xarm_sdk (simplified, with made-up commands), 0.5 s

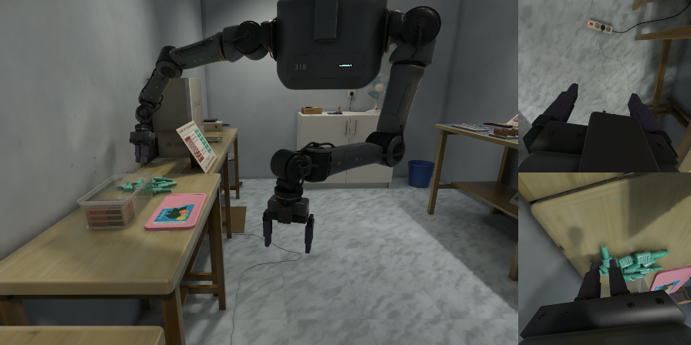R 23 -781 93, 39 11 -91, -27 96 0, 20. L 390 -38 14, 0 0 -100, 0 -100 0, 94. Base. Camera 1043 107 408, -91 -30 -29, -31 95 -1
right.set_servo_cartesian([22.6, -781.0, 93.3, -179.9, 23.8, -164.3])
right.set_gripper_position(177)
left.set_servo_cartesian([390.4, -37.6, 13.8, 180.0, 0.0, 0.0])
left.set_gripper_position(850)
base.move(0.0, 0.0, 0.0)

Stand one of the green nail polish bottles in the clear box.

right.set_servo_cartesian([35.8, -776.7, 52.2, -179.7, 17.7, -162.4])
left.set_servo_cartesian([390.4, -37.7, 13.8, 180.0, 0.0, 0.0])
base.move(0.0, -0.1, 0.0)
